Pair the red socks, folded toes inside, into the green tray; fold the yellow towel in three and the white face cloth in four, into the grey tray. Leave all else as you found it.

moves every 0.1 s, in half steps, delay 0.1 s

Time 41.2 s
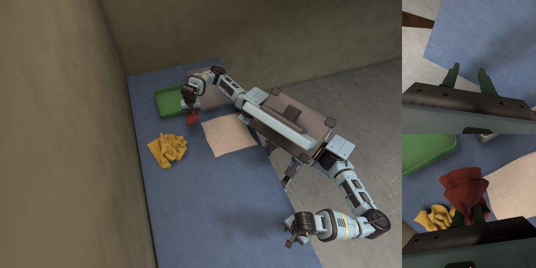C556 R474810499501600500599499513016e519780557 L593803316500600500441500581045e668769318

R436504590500492500500e530454516
R437506592500492503500e525456510
R436504590500492503500e510472502
R436504590500494503500
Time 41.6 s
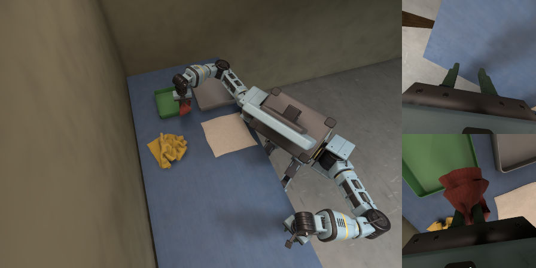C556 R461811519501600500598499519016e524772559 L593803316500600500441500581045e668769318

R436506590501494501500
R436508590501492501500
R437508589500492500500
R445508579500494500500e468512480
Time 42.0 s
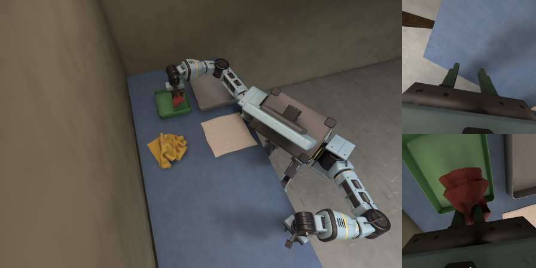C556 R448812538500600499597500523016e520771556 L593803316500600500441500581045e668769318

R456508561501494501500
R474504534
R491502511
hold
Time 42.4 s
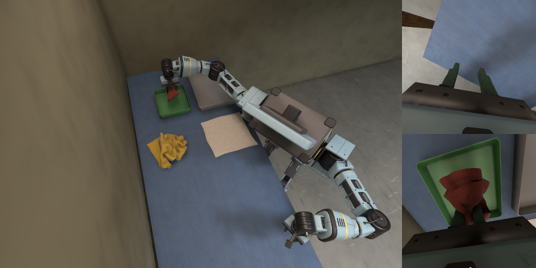C556 R440812550500600500596500526016e516773554 L593803316500600500441500581045e668769318

R499502499
hold
hold
R499500499
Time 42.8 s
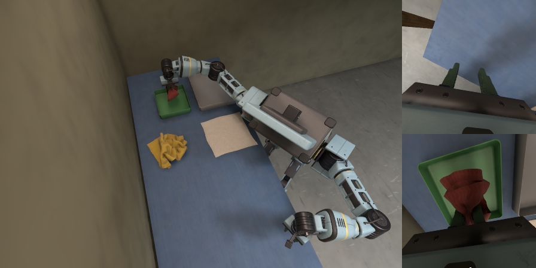C556 R440813550500600500596500526016e516773554 L593803316500600500441500581045e668769318

R497500500
R497500500
hold
hold
